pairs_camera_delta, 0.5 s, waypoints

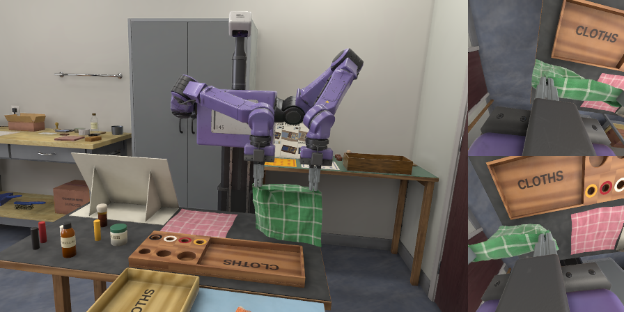R 79 85 1066, -3 98 20, -99 -6 15, 2. L 252 95 1041, -3 98 20, -99 -6 15, 3. Base. Camera 533, 3 -98 -20

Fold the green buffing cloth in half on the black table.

R: position x=+5 y=+47 z=+60 rotation rx=+0.1 ry=+0.0 rz=+0.2 grip=-2 | L: position x=+7 y=+46 z=+59 rotation rx=+0.0 ry=+0.1 rz=-0.1 grip=-1 | base forward=+0 left=+0 turn_left=+0.0
